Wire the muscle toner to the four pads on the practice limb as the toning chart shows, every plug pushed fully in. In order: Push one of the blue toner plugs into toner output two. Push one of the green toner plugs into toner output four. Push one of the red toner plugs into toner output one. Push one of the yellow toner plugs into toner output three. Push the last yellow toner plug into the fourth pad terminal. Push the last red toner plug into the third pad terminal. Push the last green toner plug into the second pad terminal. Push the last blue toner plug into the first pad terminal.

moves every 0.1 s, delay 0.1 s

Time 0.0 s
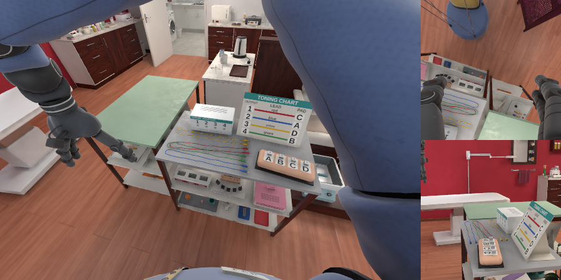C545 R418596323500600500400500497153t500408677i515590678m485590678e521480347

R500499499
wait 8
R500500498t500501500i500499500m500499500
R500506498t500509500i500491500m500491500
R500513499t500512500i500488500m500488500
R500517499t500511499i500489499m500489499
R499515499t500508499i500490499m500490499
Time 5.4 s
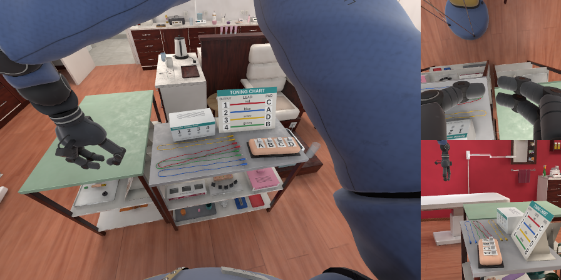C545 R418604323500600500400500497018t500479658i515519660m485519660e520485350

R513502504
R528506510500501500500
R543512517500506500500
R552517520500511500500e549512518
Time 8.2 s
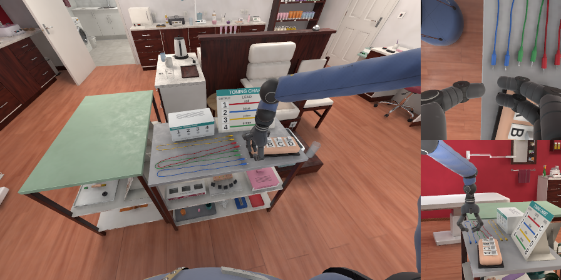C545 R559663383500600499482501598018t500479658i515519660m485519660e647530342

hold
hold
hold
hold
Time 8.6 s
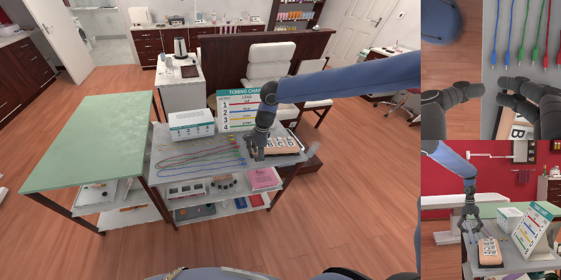C545 R559663383500600500482500598018t500479658i515519660m485519660e647531342

hold
R498498499
R497498499
R497498499
hold
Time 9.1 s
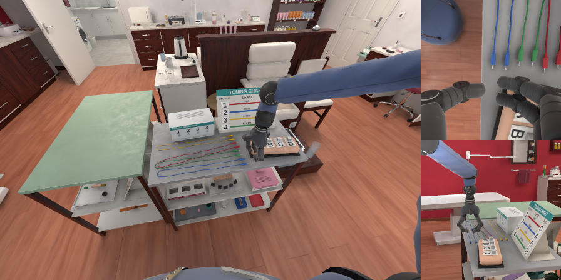C545 R558663383500600500482500598018t500479658i515519660m485519660e647531342

hold
hold
R492504498
R485511497
R479516497
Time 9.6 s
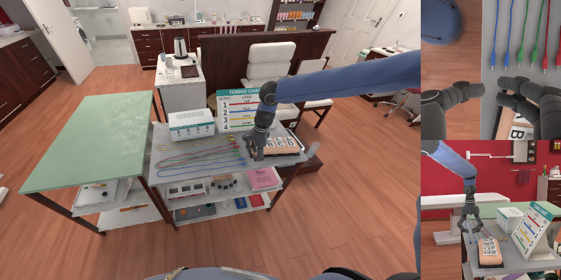C545 R557664383500600500482500598018t500479658i515519660m485519660e646531343

R477518496e485512514
R478517496e485511513
R482514497501500501500e489511509
R489508497
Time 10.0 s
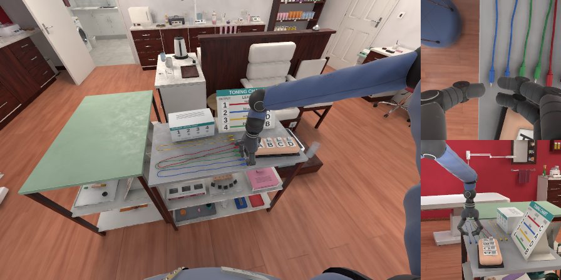C545 R548673381500600500482500598018t500479658i515519660m485519660e637537350

hold
R499499499
hold
hold
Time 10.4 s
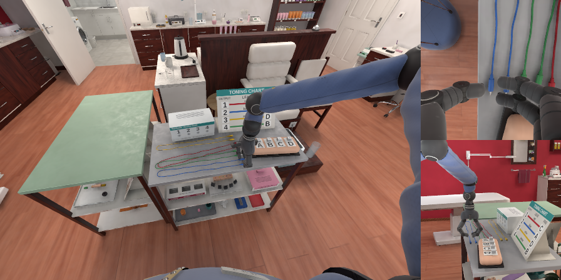C545 R546674381499600500482500598018t500479658i515519660m485519660e637537351

hold
R499508498505500500500
R500517496510500501500
R501520495508500501500
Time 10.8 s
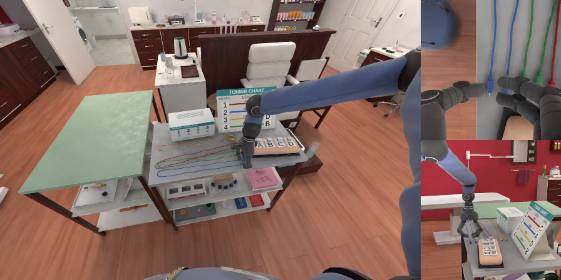C545 R546678381499600507482493598018t500479658i515519660m485519660e639540350

R500517497
R499512499
R499507500501500500500
R499502499
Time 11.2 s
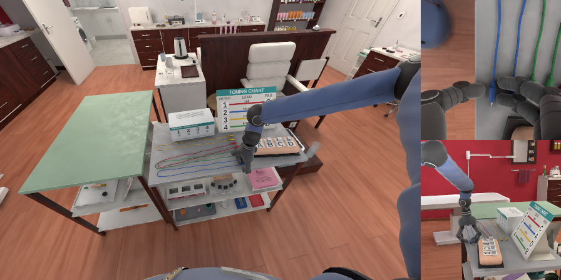C545 R546684381498599510482490598018t500479658i515519660m485519659e639545350

R499501498m500501501
hold
Rt500499501
Rm500501502
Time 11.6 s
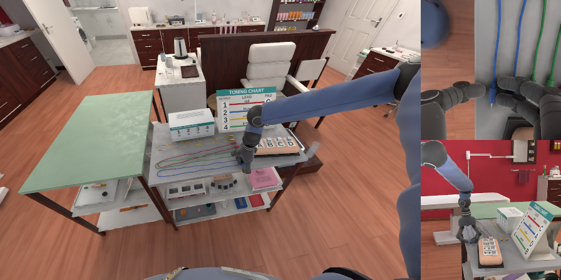C545 R546684381498599511482489598017t500480658i515519660m485519659e639545350

hold
hold
R500499498t500499501
R500498497m500502501e501498499
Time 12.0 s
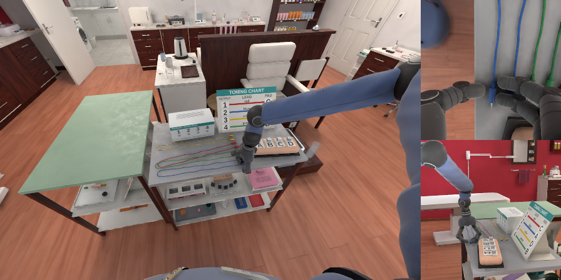C545 R546684381498599511482489598018t500479659i515519660m485519660e639545350

R500499495t500499501m500502501
R500499494
R500500495
R499501497t500499500m500500499
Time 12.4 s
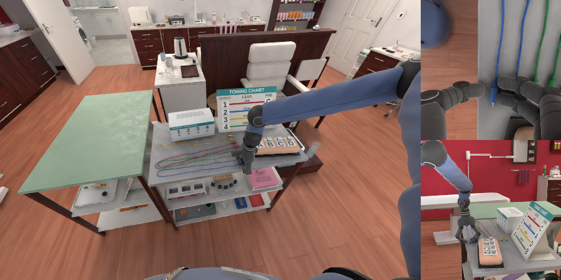C545 R547684379498599510482489598019t500479659i515519660m485521661e639544349

Rm500499499
Rt500498501
R499500499
Rt500497502
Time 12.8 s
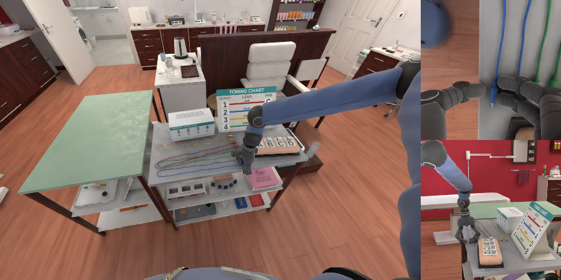C545 R547684379498599510482490598018t500480658i515519660m485520660e639544350

hold
hold
R499500500t500503501i500495500m500495500
R499500502t500504501
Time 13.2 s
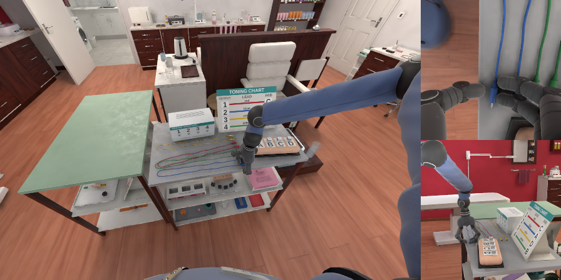C545 R547684379498599510482490598017t500479658i515519660m485519660e639544350

R498501503m500495500
R498501503t500503500i500495500m500495500
Rt500503500i500495500m500496500
Rt500503500i500495500m500496500
